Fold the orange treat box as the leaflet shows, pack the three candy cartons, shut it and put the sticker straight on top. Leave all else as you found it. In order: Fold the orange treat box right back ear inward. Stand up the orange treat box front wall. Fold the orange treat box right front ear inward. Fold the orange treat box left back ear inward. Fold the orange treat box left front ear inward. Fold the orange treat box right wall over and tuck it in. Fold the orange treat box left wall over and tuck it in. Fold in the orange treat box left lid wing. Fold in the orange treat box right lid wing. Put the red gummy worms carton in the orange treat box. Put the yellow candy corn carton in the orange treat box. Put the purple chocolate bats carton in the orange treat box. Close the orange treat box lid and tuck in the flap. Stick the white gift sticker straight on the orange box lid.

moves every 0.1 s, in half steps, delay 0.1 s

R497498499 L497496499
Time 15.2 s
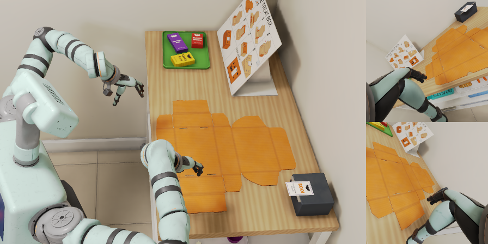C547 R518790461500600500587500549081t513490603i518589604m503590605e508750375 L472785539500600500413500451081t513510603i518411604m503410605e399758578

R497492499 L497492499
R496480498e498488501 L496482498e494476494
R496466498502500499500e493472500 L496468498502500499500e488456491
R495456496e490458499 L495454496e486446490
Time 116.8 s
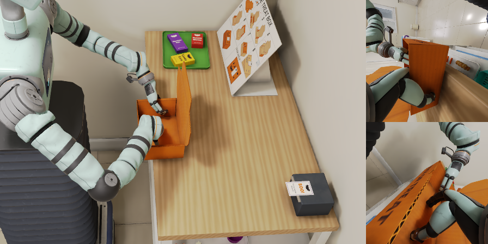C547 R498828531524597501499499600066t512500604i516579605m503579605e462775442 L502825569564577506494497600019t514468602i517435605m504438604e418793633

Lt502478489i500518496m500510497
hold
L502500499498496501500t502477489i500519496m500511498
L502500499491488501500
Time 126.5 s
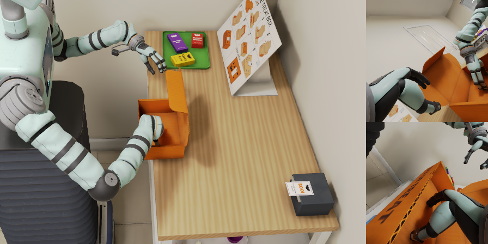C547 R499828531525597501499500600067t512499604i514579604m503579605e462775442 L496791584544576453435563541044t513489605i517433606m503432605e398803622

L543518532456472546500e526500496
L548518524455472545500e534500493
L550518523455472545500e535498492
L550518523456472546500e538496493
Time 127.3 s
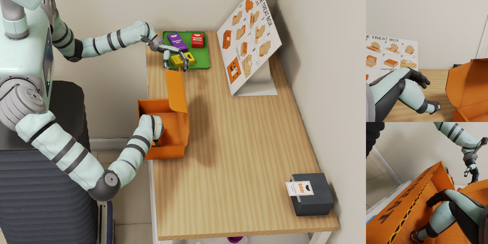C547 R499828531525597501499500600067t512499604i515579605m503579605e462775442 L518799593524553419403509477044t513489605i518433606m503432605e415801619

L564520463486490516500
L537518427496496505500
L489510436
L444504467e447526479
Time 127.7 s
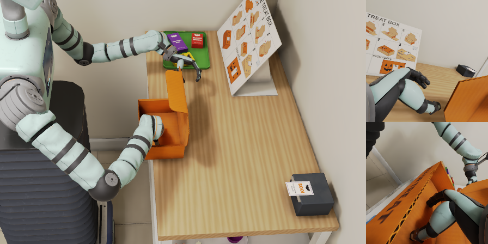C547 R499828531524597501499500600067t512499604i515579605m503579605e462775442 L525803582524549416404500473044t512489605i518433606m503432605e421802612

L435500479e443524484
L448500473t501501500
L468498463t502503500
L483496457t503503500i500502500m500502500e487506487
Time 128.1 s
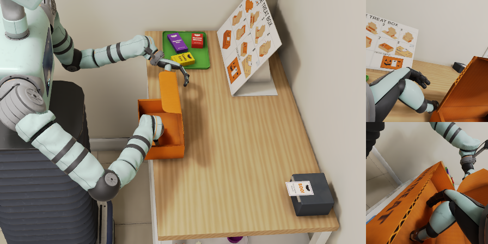C547 R499828531524597501499499600067t512499604i515578605m503579605e462775442 L513804576524550417404500472040t511485604i518433606m503432605e411806608

L494494452e499500498
L502494454t503501500e508496505
L508494460t503499500i500501500e513498499
L510496468t503494500i500504500m500502500e513500487
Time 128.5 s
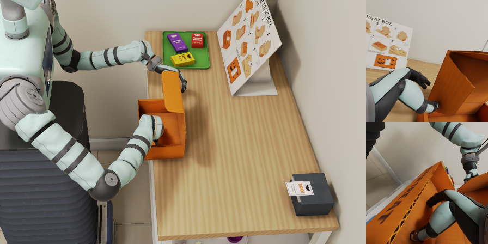C547 R499828531524597501499499600067t512499604i515578605m503579605e462775442 L513803567524550416404500473038t511485604i517434606m503434605e412806608

L510498475t502490499i500507499m500503499e511500488
L508500479i500506499m500503499e511498498
L508500483t502495499m500503499e511498498
L510498486i500502500m500503500
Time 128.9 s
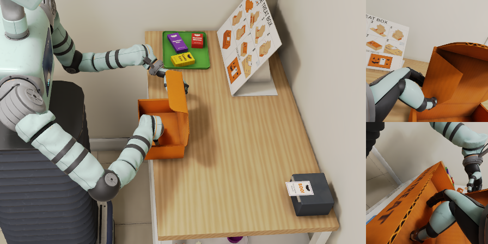C547 R499828531525597501499500600067t512499604i515578604m503579605e462775442 L515803563524550416404500473025t512477603i517441605m503437604e414806607

L511498488t501498500
L513500490e513494506
L512500493t501497500i500502500m500501500
L511498495m500502500
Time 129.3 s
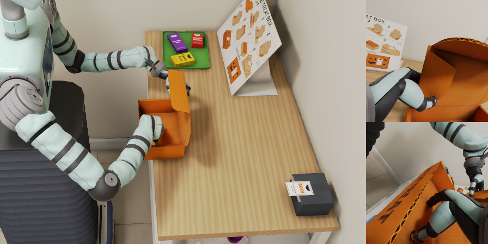C547 R499828531525597501499500600067t512499604i515579604m503579605e462775442 L517803561524550416404500473023t512476603i517442605m503440605e416805607

L508498495t501497500
L507500496t501497500i500501500m500502500
Lt501497500i500502500
Lt501496500m500502500
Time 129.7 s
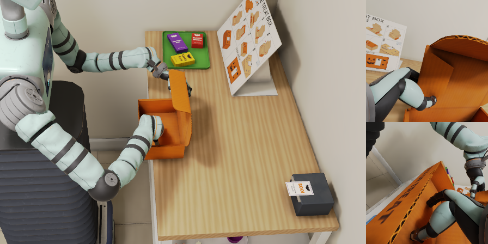C547 R499828531524597501499500600067t512499604i515579604m503579605e462775442 L518803560524549416404500473020t512475603i517444605m503441604e417805607

L502498499t501495499i500503499m500502500
Lt501493499i500504499m500503500
Lt501492498i500504499m500503500
hold
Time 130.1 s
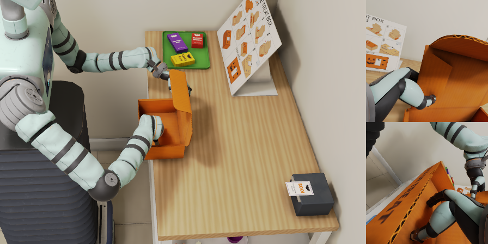C547 R499828531524597501499500600067t512499604i515579604m503579605e462775442 L518803560524550416404500473012t512471603i517448604m503445604e417805607

Li500503500m500502500
Lt501494499m500502500
hold
Lt501494499i500502500m500502500
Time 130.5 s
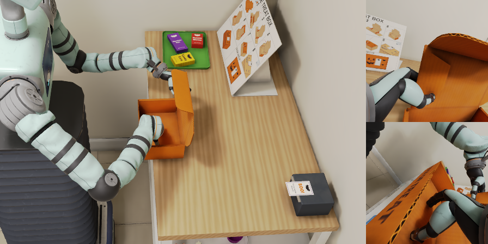C547 R499828531525597501499500600067t512499604i515579604m503579605e462775442 L518803560524550416404500473008t512469603i517450604m503447604e417805607

Lt501494498i500503499m500502499
Lt501493498m500503499
Li500503499
hold
L498500501i500503499
L493500504t501494498
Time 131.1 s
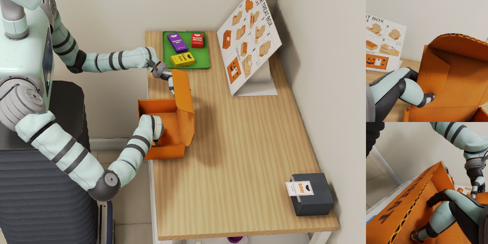C547 R499828531525597501499500600067t512499604i515579604m503579605e462775442 L518803560524549416404500473005t512468603i518451604m504450604e417805607

L490498511t500498499i500501499
L491498520t500501500i499500500
L493498526t500502500i500499500m500499500
L494498532t500501500
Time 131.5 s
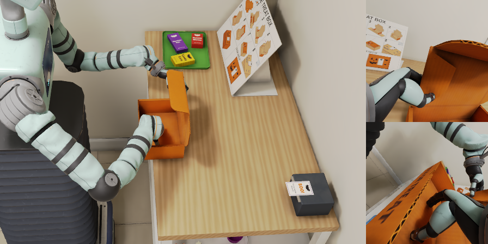C547 R499828531524597501499500600067t512500604i515579604m503579605e462775442 L515802563524550416404500473009t512470603i517450604m503449604e414805609

L498498534
L502500534t500499500i500499500m500499500
L506500529t500508500i500492500m500493500
L509498525t500505501i500497501m500498501
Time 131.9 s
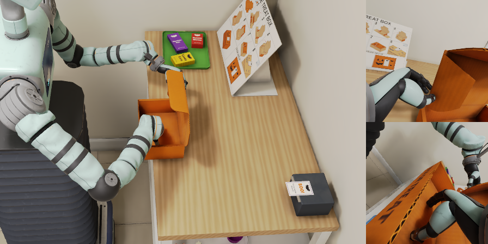C547 R499828531524597501499500600067t512499604i515579604m503579605e462775442 L515803570524550416404500473013t512472604i518447604m503447604e414804615

L504492537t500509501i500493501m500493501
L498486558t501512501i500489501m500490501
L497488544t501516500i500484500m500484500
L499494517t501519500i500481500m500483500
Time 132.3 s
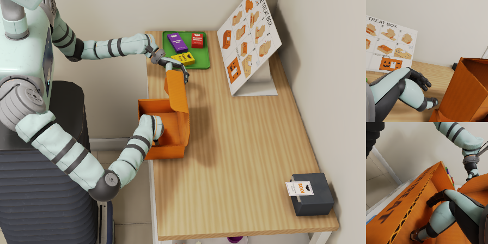C547 R499828531524597501499500600067t512499604i515579604m503579605e462775442 L515801580524550416404500473037t513485605i518435606m503435605e413801622

Lt500519500i500481500m500481500
Lt500519499i500483499m500481500
Lt500514499i500489499m500486500
Li500494499
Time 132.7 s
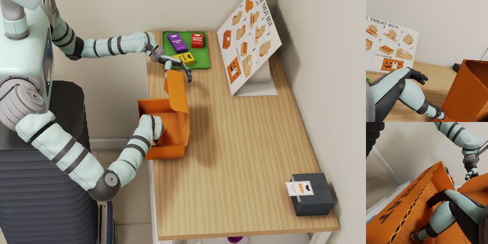C547 R499828531524597501499500600067t512499604i515579604m503579605e462775442 L515800580524550416404500473081t513508604i518413605m503413606e413801622

hold
L500500500
hold
L500498500
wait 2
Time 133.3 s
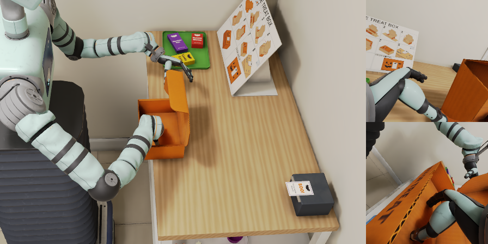C547 R499828531524597501499500600067t512499604i515579604m503579605e462775442 L515801580524549416404500473081t513510603i518412605m503410605e413801622

R492466486 L453500515
R482416476 L406498527503504498500e411504527
R474384466t500499500 L404492512519522488500e425490539
R472388451502504503500t500503500i501496500m500497500 L419490491534540479500e461476550
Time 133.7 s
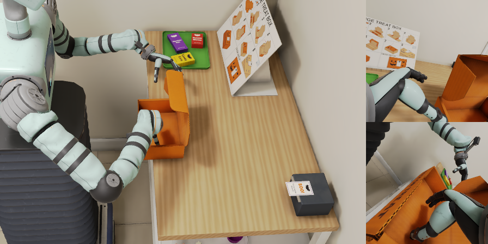C547 R496814526524597500499501600066t513500604i517579605m503579605e463767435 L501801583520554418402505479081t513510603i518412605m503410605e399801627

R495420439518524517500t500509500i500490500m500492500 L432492478542550474500e485470552
R524454436532544529500t500503500i500498500m500499500 L443492472544554473500e501468547
R539474434539552537500t500506501i500496501m500498500 L448492469545554474500e510468543
R542482434542554537500t500502500i500497500m500498500 L454494467547554473500e520470537
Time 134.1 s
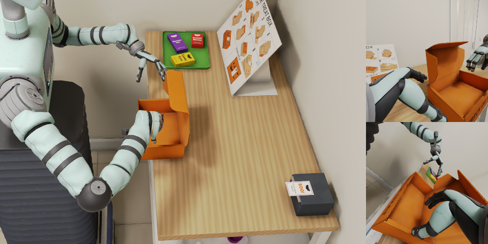C547 R499802513507599515528483595057t513505605i518574605m503575605e455760421 L487800578505576436406525522081t513510603i518412605m503410605e398794637

R539484438542556537500t500504500i500495500m500495500 L474498458546554472500e546478521
R537484439540556538500i500496500m500495500 L494504445544554473500e571484505
R537488439540556538500t500503500i500497500m500495500 L504506439544554473500e587486493
R541490444541556536500i500497500m500499500 L508508436546554472500
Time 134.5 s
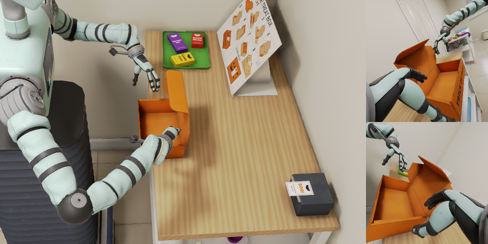C547 R507799501492588546570472566047t513509605i518569605m503570605e445760413 L484802568503593465430527566081t513510603i518412605m503410605e411791639

R545496455541554536500t500507500i500495500m500498500 L508510436546552472500
R550504467541554536500t500499500i500499500m500499500 L509510438544552473500
R551508473541556536500t500504500i500497500m500497500 L509512438544552473500
R555508478540554534500t500499500i500502500m500499500 L511520442541548475500e574490449
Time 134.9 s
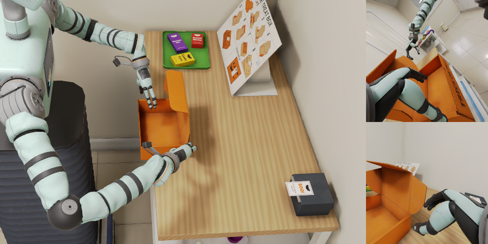C547 R519799493495567574596483522042t513512605i518565605m503568605e441762412 L487805555516599496467509594081t513510603i518412605m503410605e431786632

R563510491535548530500 L526550458525532484500e538510448
R570512511527538525500 L544580475510512494500e507524451
R552514553516522514500e542536552 L544588487502502496500e494528459
R526516583 L535582495499500498500e491526466
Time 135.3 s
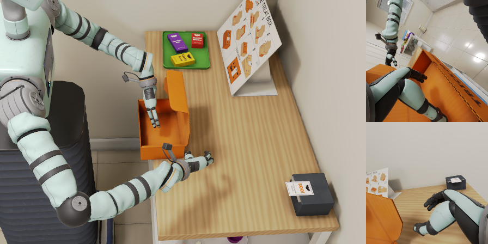C547 R533802497506549587600501492042t513512605i518567605m503567605e448766418 L496820548523597506482498598081t513510603i518412605m503410605e436790622

R509508560 L516564499
R495500522 L503542501
R460498504 L498520501
R432500500
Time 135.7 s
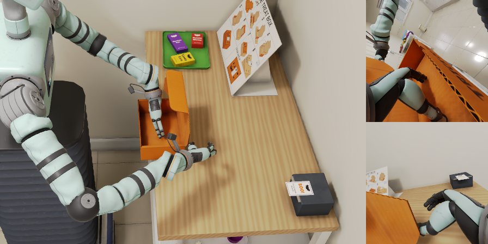C547 R533803504507550586600500492043t513512605i518567605m503567605e450772423 L498829547524597504483500599081t513510603i517412604m503410605e435793619

R436502507 L498516501
R451502519t500498500
R464500534t500496500 Li502498499m502499500
R475496544t500495500i500499500m500499500 Lt502499500
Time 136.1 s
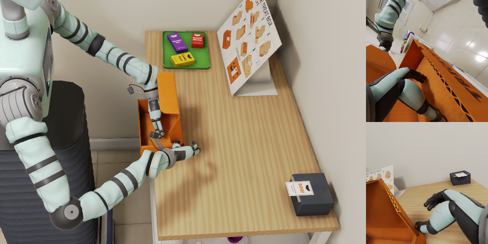C547 R519804508508550586600500491038t512516604i518567605m503567605e438781423 L498829547525597503483501598081t512511603i516412605m502411605e434793619

R486492546t501494500 Li503498499
R494492544t502498500i500497500m500497500 Li503497499m503499501
R501494539t502502500i500498500m500499500 Lt503498501m503498501
R503496536t502508500i500496500m500498500 Li503497499
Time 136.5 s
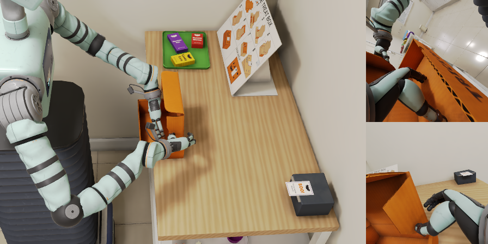C547 R518802516507550586600500492038t511514604i518565605m504565605e438787429 L498829547525597503482501598081t512511602i517412605m503411605e434793619

R505498527t503511499i500495499m500498499 Li503497499
R505498520t502507499i500496499
R505498516t502505499i500497499m500497499 Lt503498500
R505498516t501503500i500498500
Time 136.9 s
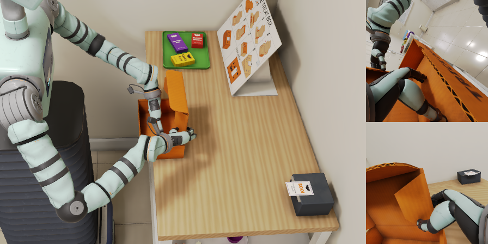C547 R518802521507550586600500492026t512523603i518560604m504563604e440789433 L498829547525597503482501598081t512511603i518411604m503411605e434793619

R507498512m500498500
R509498511 Lt504497501
R510498508t501503500i500498500m500498500 Lt505496501i502498499m503499501
R509498506 Lt504495501
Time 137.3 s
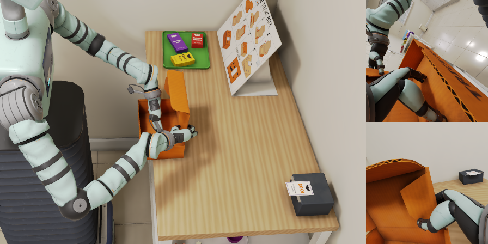C547 R520802524507550586600500492023t512524604i517559605m504561604e442789436 L498829548525597504482501598081t512511602i518411604m503410605e434793619

R506498506t501503500i500498500m500498500 Lt504494502
R505498504t501503499i500498500m500498500 Lt504493502
Rt501504499i500498500
Rt501505499i500498500m500498500 Lt504494501
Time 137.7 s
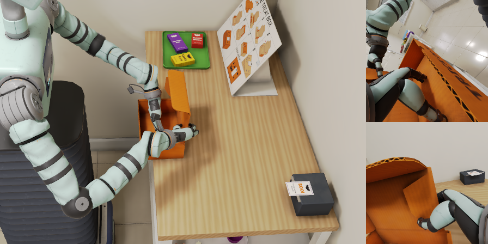C547 R521802525507550586600500492019t512525603i517556605m504559604e443789437 L498829548525597504482501598081t513510603i518411604m503410605e434793619

Rt501506499i500497500m500498500 Lt504495501i501498499
R500498500t501507499i500497499m500497500 Lt504496500
Rt501507498i500497499
Rt501506499i500497500m500497500
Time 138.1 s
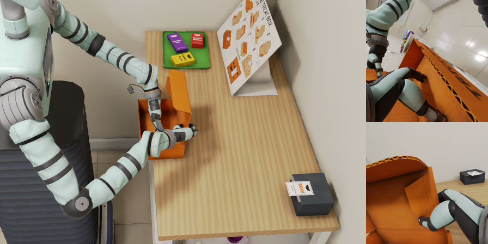C547 R521802525507550586600500492013t512529603i517553604m504556604e443790437 L498829548525597504482500598081t513509602i518411604m503410605e434793619

Rt501506499i500498500
Ri500498500 Lm503500501
Rt501506498i500497499m500498499
Rt501506498
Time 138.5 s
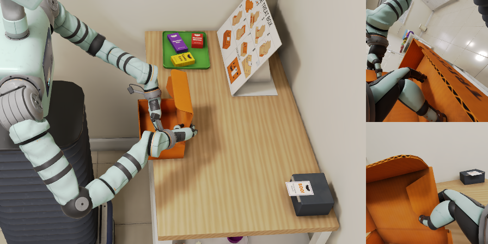C547 R521802525507550586600500492007t512532603i517550604m504553604e443790437 L498829548525597504482500598081t513509602i518411604m503410605e434793619

Rm500498500
Li500498499
hold
Rm500499500
R497500495i500497500 Li501498498
R493500493t501504499i500498500 Li501497498
R492498486t500501500i500499500 Lt503497501i501497498m503501501
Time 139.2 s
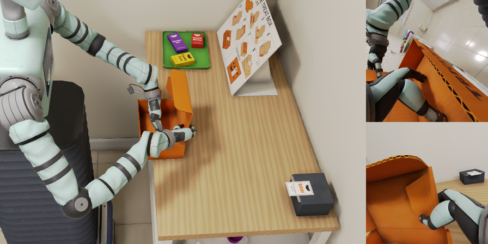C547 R520803524507550586600500492006t513532603i518550604m504552604e442790436 L498829548525597504482500598081t513509602i518411604m503410605e434793619

R493496478t499499500i500500499 Li501496498
R496496472t499498500i500501499m500501500 Li501496498
R499498468t500501500i500499500m500499500 Li501496498
R503498467t500501500i500499500m500500499 Li501496498
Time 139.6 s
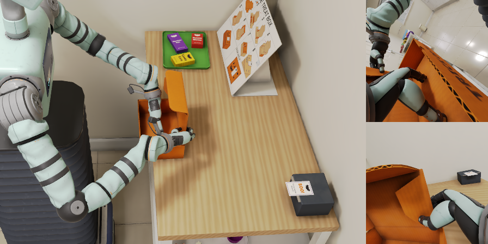C547 R519802519507550586600500492011t512529603i518552604m504553605e440788431 L498829547525597504482500598081t513509602i518411604m503410605e434793619

R509498469t500499500i500502500m500502500 Li501495497
R512498474t500490500i500510500m500509500
R512498474t501494500i500505500m500504500 Lt502497500i501495497
R511492458t501489500i500508500m500506500
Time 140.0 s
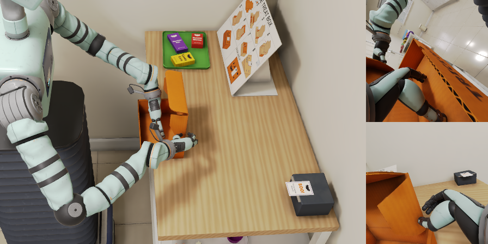C547 R521802512507550586600500492022t512523604i518558604m504559605e440783426 L498829547525597504482500598081t513509602i518409604m503410605e434793619

R507484444t500488501i500510501m500509501 Li500496497
R504488460t500484501i500516501m500515501
Rt500482501i500518501m500518501
Rt500481500i500519500m500518500
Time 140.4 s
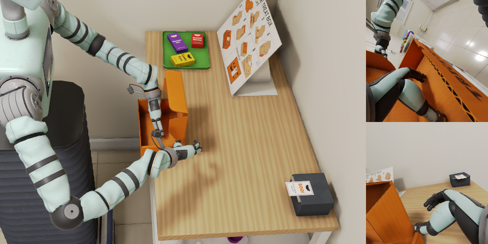C547 R522800504507550586600500492052t512508605i518573606m504572606e440777420 L498829547525597504482500598081t513509602i518409603m503410605e434793619

Rt500482499i500515499m500518500
R500498500t500488498i500510498 Li500497498
Ri500504499
hold
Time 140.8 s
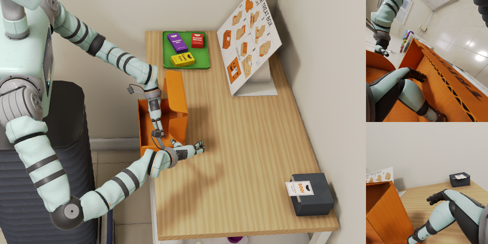C547 R522800504507550586600500492081t512491604i518588605m504589606e440777420 L498829547525597504482500598081t513509602i518409603m503410605e434793619

Li501497498
Li501497498m503502501
Li501498498
Li500498498
Li500498498
Li500497498
hold
Li501497498
Li501497498
Li501497498
Li500497498
Li500498498m504502501
Li500498498
Li500498498
hold
R487496480496496498500 L498506501i501497498
R470494448489492493500 L498492501i501497498
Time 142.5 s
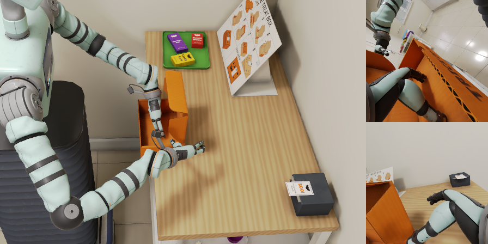C547 R522800504507550586600500492081t512490603i518589604m504590606e439775418 L498829547524597504482500598081t513509602i518409603m503410605e434793619

R466492446478484483500 L514486492501504490500
R471488469467476473500 L540488477501514467500t499502501i500499499m501502501
R477486486462470469500 L556496470498520452500t498504501i500501500m498499500
R480486491459468469500 L560500472497520450500m497499499
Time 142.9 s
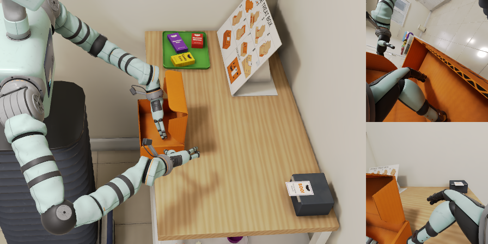C547 R516799494505565576598484508081t512490603i518589604m504590606e438761409 L505827544540592503490502599081t514508603i518410604m507412606e436793616

R482486490457470468500 L564498482497516462500
R480486491457470468500e514438489 L568496496i500498499m498499499
R480486491459468469500e514440492 L564496505m499499500
R480486491459468469500e507452493 L556496507499500498500
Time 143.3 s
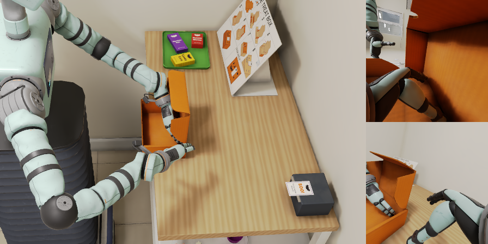C547 R512797491508585552587468538081t512490603i518589604m504590606e440748406 L521827540558581497500504600081t513511603i518414605m504411605e443789611

R479488492459470469500e503460493 L551498506
R479488492459470469500e501464494 L548496505
R479488492459468469500 L514474508497494502500
R477490493459468469500 L463438504493486504500
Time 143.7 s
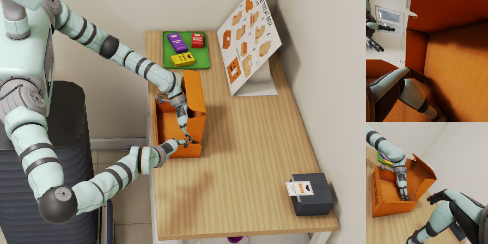C547 R509796487521594528566465567081t512490603i518589604m504590606e440740405 L532826541558581497499504600081t513511603i518414605m504410605e449785608

R476490491457470468500 L424422507490478506500e456526539
R476490491458470467500 L406426509486468511500e441540527
R481492495469478477500 L407432520482460513500e435540521
R490496499488490491500 L413436538481458514500e435534521
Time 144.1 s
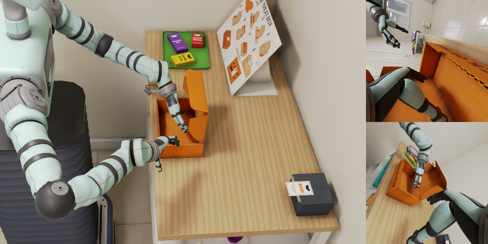C547 R505794484540591506540477589081t512490603i518589604m504590606e439735404 L515811543553585501479512597081t513511603i518414605m503410605e437793616

L425440558481460514500e439526526
R501498502 L436444575483460515500e445518532
L455460563489470512500e461508524
L478482530494486506500
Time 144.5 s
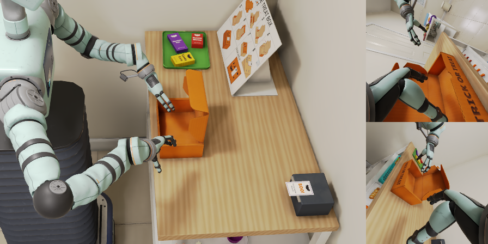C547 R505794484542591504537478590081t512490603i518589604m504590606e439735404 L500799555543590503450521584081t513511603i518414605m503410605e425797621

hold
hold
hold
hold
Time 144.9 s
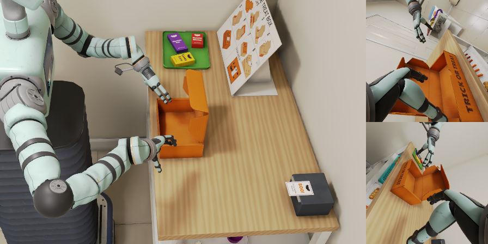C547 R505794484542591504538479590081t512490603i518589604m504590606e439735404 L499798557542591503447521582081t513511603i518414605m503410605e424797622

L497496502
R494496501 L495494503
hold
hold
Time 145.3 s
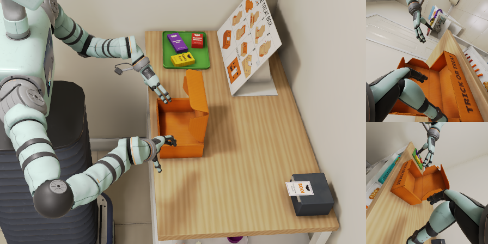C547 R504794484542591504538479590081t512490603i518589604m504590606e439735404 L498798558542591503447521582081t513511603i518414605m503410605e424797622

L497498502
B500505500
B500519500
B500533500
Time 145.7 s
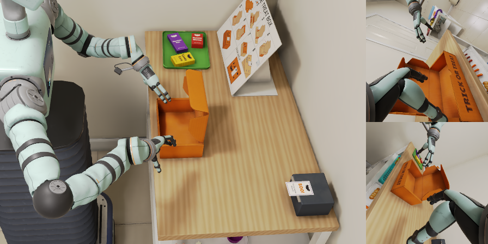C547 R504794484542591505538478590081t512490603i518589604m504590606e438735407 L498798558542591504447521582081t513511603i518414605m503410605e424797626

B500539500
B500535500
B500522500
hold
